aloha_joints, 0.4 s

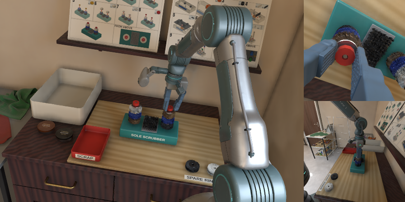R joints -12 40 91 4 47 5, 623 142 172, 1 5 -100, -9 100 5, 27. Torso joints 329. Camera -409 270 855, 84 -5 -54, 1 -99 11
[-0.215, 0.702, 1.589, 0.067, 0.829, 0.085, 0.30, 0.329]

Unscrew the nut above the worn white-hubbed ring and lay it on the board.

[-0.216, 0.707, 1.580, 0.044, 0.884, -0.795, 0.00, 0.330]
